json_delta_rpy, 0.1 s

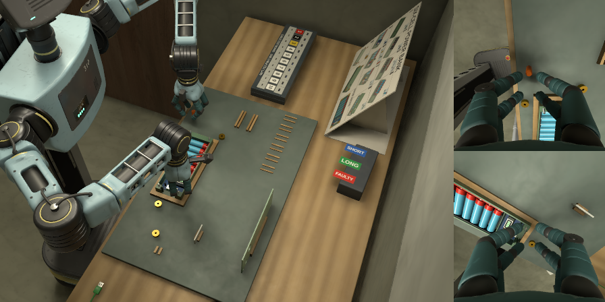R 418 -126 105, -1 6 -100, 39 -92 -6, 18, tips 19 -17 131, 19 17 131, -19 17 131, -19 -17 131. L 355 169 64, 0 0 -100, 99 -16 0, 19, tips 19 18 131, 19 -18 131, -19 -18 131, -19 19 131. Base. Camera 716 -782 1199, -15 58 -80, 97 25 0

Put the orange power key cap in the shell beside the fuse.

{"right": {"position": {"x": 12.9, "y": -15.2, "z": 0.0}, "rotation": {"roll": -0.5, "pitch": -0.1, "yaw": 9.5}}, "left": {"grip": 0.18}}
